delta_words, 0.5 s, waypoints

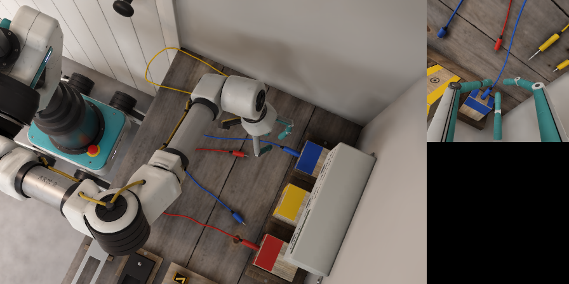R 148 1421 296, 29 95 -11, 34 0 94, 30, tips 0 -21 199, 19 11 199, -18 10 199. Base. Camera 1508, 0 98 20, 100 0 0

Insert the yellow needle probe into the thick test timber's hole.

R left 88 up 31 away 68 tipaway 2 cw 6 tipleft 4 close 1t500500500i500500500m500500500
